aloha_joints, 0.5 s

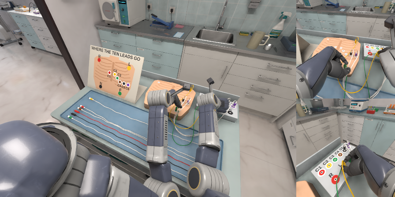R joints -33 50 26 51 -60 -61 103, 723 -92 77, 59 18 -79, 34 -94 4, 0, tips 15 36 124, 16 57 125, 7 44 65, -10 42 58, -22 41 52. L joints -60 44 66 104 -21 -73 22, 567 84 137, 28 -51 -81, -86 -51 2, 3, tips 15 -34 124, 16 -60 125, 6 -43 75, -10 -40 66, -21 -39 59. Torso joints 615. Base. Camera 106 36 619, 63 31 -71, 45 -90 0
[-1.042, 0.760, 1.153, 1.817, -0.372, -1.280, 0.391, 0.03, 0.015, -0.034, 0.124, 0.016, -0.060, 0.125, 0.006, -0.043, 0.075, -0.010, -0.040, 0.066, -0.021, -0.039, 0.059, -0.572, 0.878, 0.460, 0.887, -1.045, -1.063, 1.797, 0.00, 0.015, 0.036, 0.124, 0.016, 0.057, 0.125, 0.007, 0.044, 0.065, -0.010, 0.042, 0.058, -0.022, 0.041, 0.052, 0.615, 0.000, 0.000, 0.000]

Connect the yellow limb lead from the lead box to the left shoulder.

[-1.040, 0.760, 1.152, 1.813, -0.373, -1.278, 0.392, 0.04, 0.015, -0.033, 0.124, 0.015, -0.060, 0.125, 0.006, -0.044, 0.075, -0.010, -0.040, 0.067, -0.021, -0.039, 0.059, -0.562, 0.866, 0.453, 0.847, -1.055, -1.036, 1.835, 0.00, 0.019, 0.067, 0.110, 0.022, 0.028, 0.110, 0.007, 0.045, 0.063, -0.010, 0.043, 0.057, -0.022, 0.042, 0.051, 0.615, 0.000, 0.000, 0.000]
